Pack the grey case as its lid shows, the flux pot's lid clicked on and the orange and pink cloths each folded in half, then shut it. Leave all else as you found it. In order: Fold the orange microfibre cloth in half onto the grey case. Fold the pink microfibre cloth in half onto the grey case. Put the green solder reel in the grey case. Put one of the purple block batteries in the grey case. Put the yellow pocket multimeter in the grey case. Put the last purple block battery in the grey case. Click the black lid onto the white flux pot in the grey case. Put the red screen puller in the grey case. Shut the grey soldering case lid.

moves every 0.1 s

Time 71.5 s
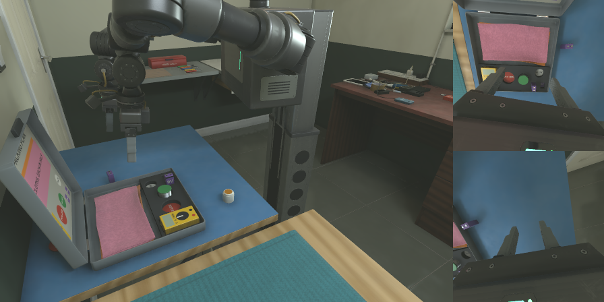C529 R394606480484598493460500592044e412520541 L438589408485599496470500595092e477500362

R533506546504518489500e501482525 L459466533499506506500
R533506547503518489500e501491530 L459465533498506506500
R533506547503518489500e501493533 L459465533498506506500e486473538
R527509538502515491500e502497527 L459465533499506506500e490470540
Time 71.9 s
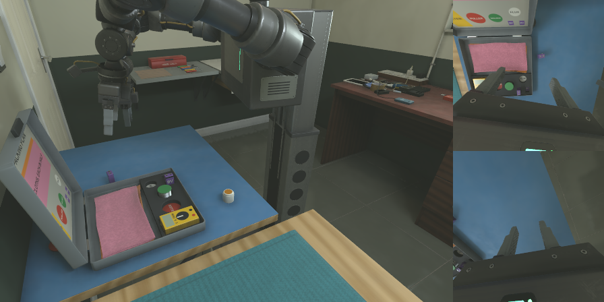C529 R406609498496600499483500599044e412515552 L422576421478597495477500597092e470491375

R517511523501509494500 L459466532499506506500e492473539
R508511509501504497500 L459465532499507506500
L459466532499507506500
R500502500 L459466532500506506500
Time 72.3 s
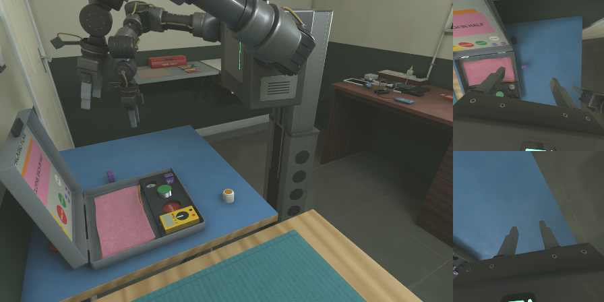C529 R409612502499600500489500599044e412516556 L406563433471595496486500599092e467482391

L459466532500506506500
L459464533500506506500
L459464534499507506500
L459466534500506506500
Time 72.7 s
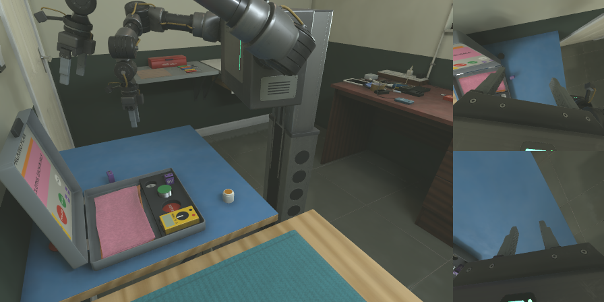C529 R409612502500600500489500599044e412516556 L390550446464593498495500600092e463478407

L458466533500506506500
L464474528500505506500
L477489519500504504500
L489501509
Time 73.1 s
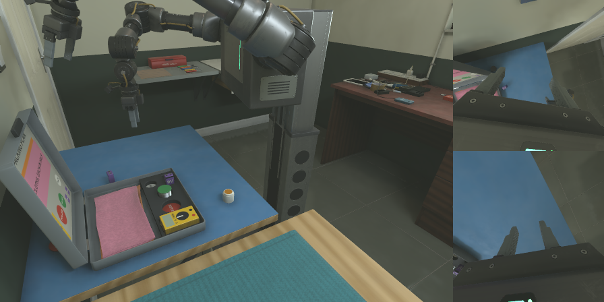C529 R409612502500600500489500599044e412516556 L378542455459591500501500600092e461479423

hold
L499501499500500501500
hold
hold
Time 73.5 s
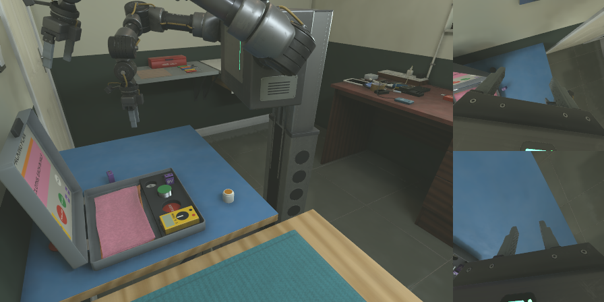C529 R409612502500600500489500599044e412516556 L377542455458591501501500600092e460480424

hold
L500500500
hold
L500501499
hold
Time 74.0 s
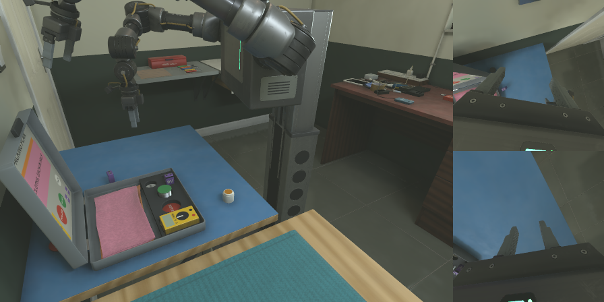C529 R409612502500600500489500599044e412516556 L377543455458591501501500600092e460480424

hold
hold
B501500504
B503500514
B506500529
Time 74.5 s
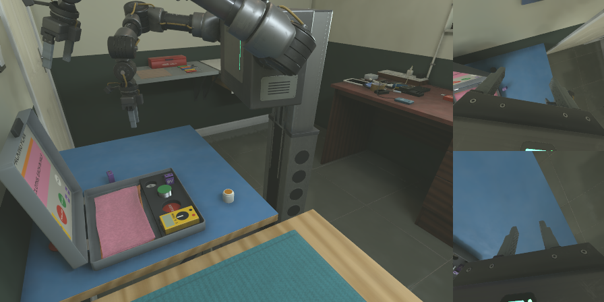C529 R409612500500600500487500599044e411516554 L377543453458591500500500600092e461480423

R499500498 L500500497 B509500545
R499500496 L499500495 B511501557
L500500495 B513501568
B515501572
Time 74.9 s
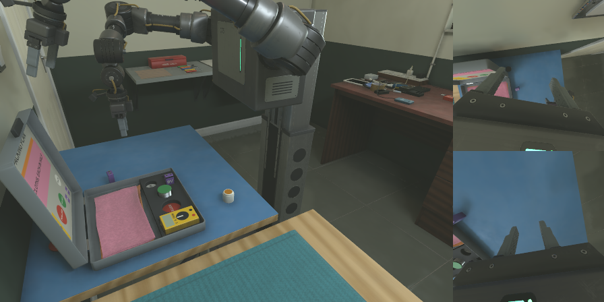C529 R405612478500600500472500596044e399516532 L381543426458591493484500599092e469480409

B516501576
B515501575
B514501570
B512501562
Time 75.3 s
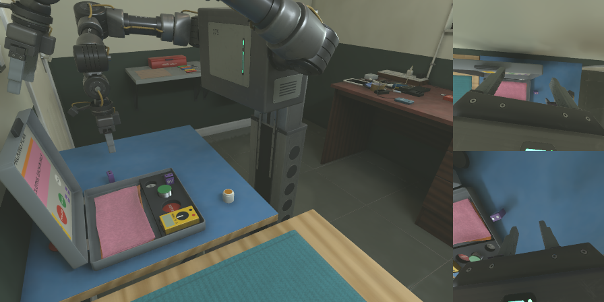C529 R405612447500600500452500588044e388516498 L393543391461591485464500593092e482480393

B510501551
B508500538
L500499503 B505500522
R499500502
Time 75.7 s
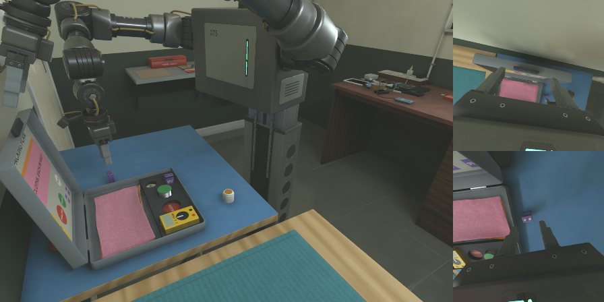C529 R408612431500600500443500582044e385516479 L402543374462591481454500589092e491480386

R499500503 L498499504
L499499503
hold
hold
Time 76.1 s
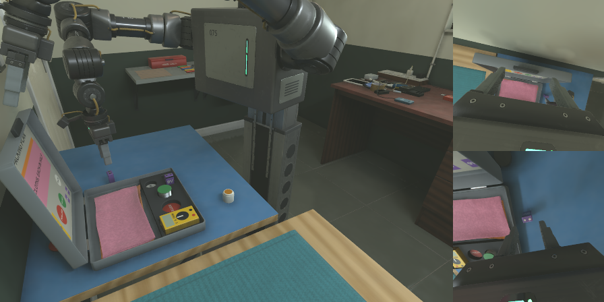C529 R408612431500600500442500582044e385516480 L402542374463591480453500588092e490480386

hold
hold
hold
L501506500e499499494
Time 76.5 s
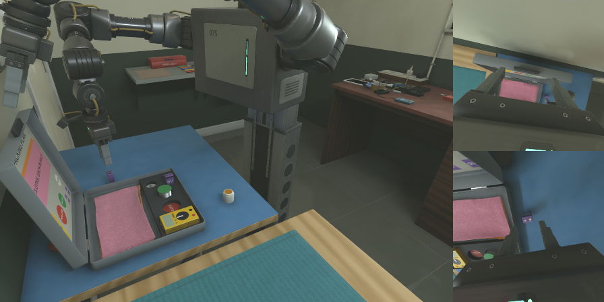C529 R408612431500600500442500582044e385516480 L402543374463591480453500588092e490480386

L501512499
L501515498
L501514499
hold
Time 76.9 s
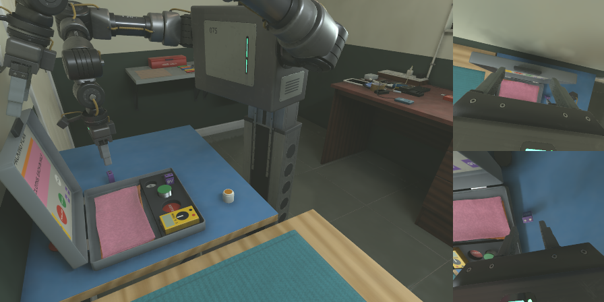C529 R408613430500600500443500582044e385516479 L402547373463591480453500588092e490481383

hold
hold
L501500500
hold
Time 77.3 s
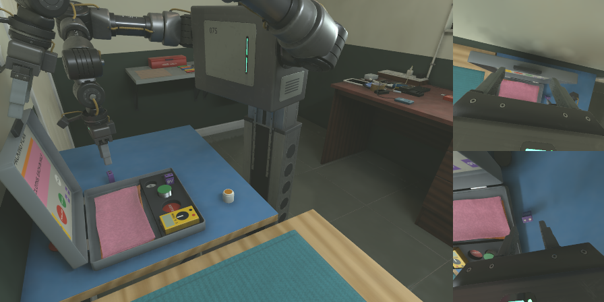C529 R408612431500600500442500582044e385516480 L402548374463591480453500588092e490481383

R500506500
R501516499
R501526499
R500531499500499500500
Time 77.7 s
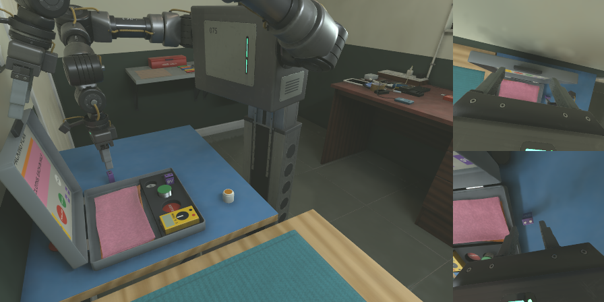C529 R408617430500600500442500582044e385520478 L403548374463591480453500588092e490481383

R500529499
R500522500
R501513500
hold
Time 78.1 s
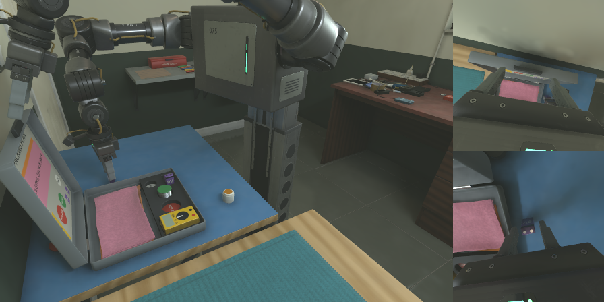C529 R408627430500600500442500581044e385526477 L402548373463591480453500588092e490481383

R500501500
L500500500
R500500500500500500460
R500500500500500500460
R500500500500500500460
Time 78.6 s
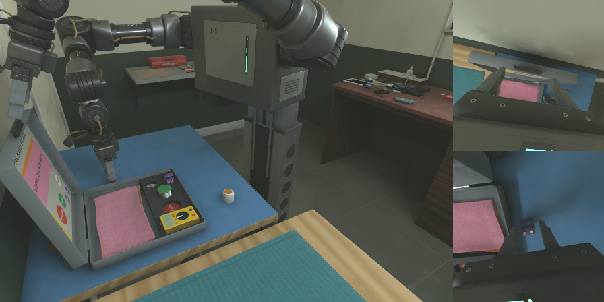C529 R408627430500600500442500581037e385527477 L402548373463591480453500588092e490481383

R500499500500500500463
hold
hold
R500494500
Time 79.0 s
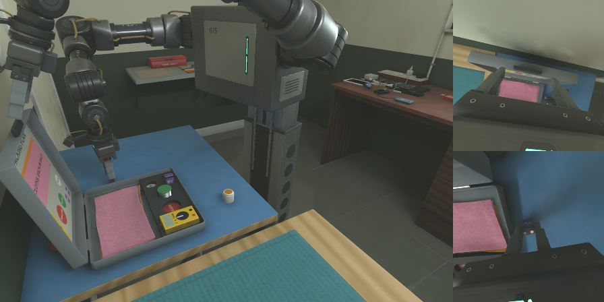C529 R408627430500600500442500581025e385527477 L402548373463591480453500588092e490481383

R500484500
R502470500500499500500
R506458500500496500500e500467504
R511459502500490500500
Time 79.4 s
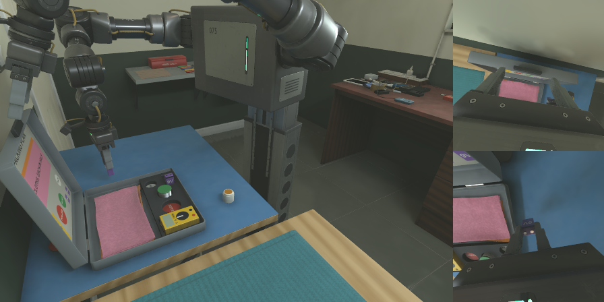C529 R409615430500600499439500579025e385520478 L402548373463591480453500588092e490481383

R517470502500485500500
R520485503501481500500
R521494503501480500500
R521498503500479500500
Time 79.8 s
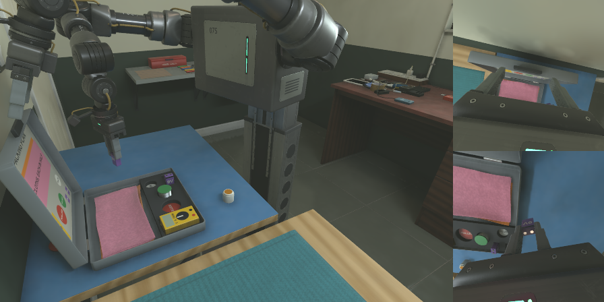C529 R417609431499600500422499562025e386513477 L402548373463591480453500588092e490481383

R522500503500480500500
R522500503500480500500
R522500503500480500500
R522500503500479499500
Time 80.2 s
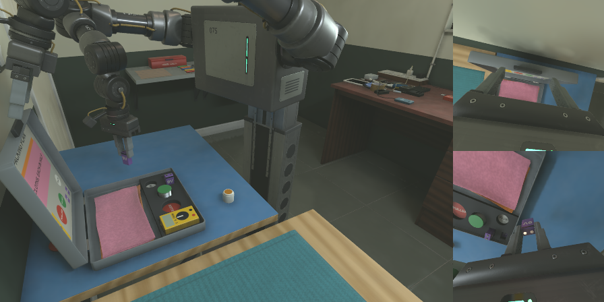C529 R425609433499600499408500539025e388512473 L403548373463591480453500588092e490481383

R522500503501479499500
R521500503501480500500
R521500503500480500500e509496486
R522500502500480500500
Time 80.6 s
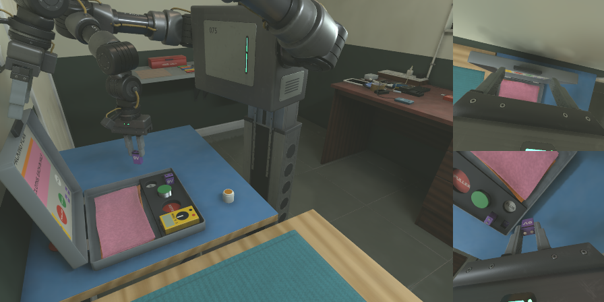C529 R433609434500600500401500512025e391512468 L402548373463591480453500588092e490481383

R522500502500480500500
R522500503500480500500
R521500503500480500500
R521500503500480500500
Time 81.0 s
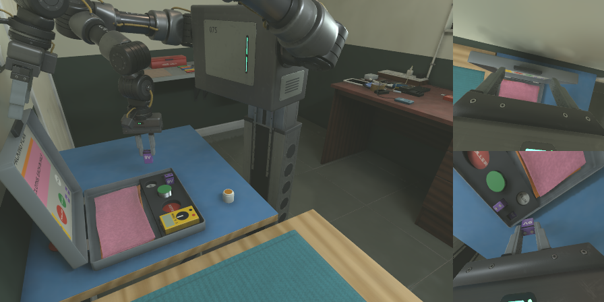C529 R441609435499600500401499485025e395511463 L402548373463591480453500588092e490481383

R521500503500480500500
R522501503500480499500
R522502503500480499500
R518505502500483500500
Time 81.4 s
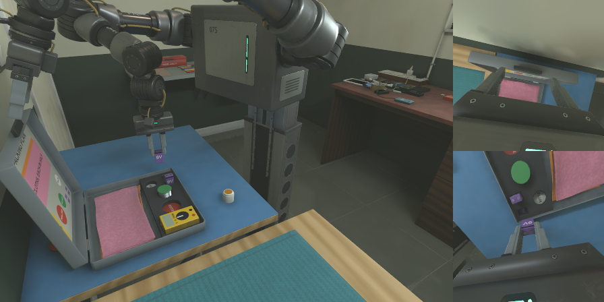C529 R449610436500600500407500463025e399512457 L403548373463591480453500588092e490481383

R512508501500488500500
R506509501500494500500
hold
hold
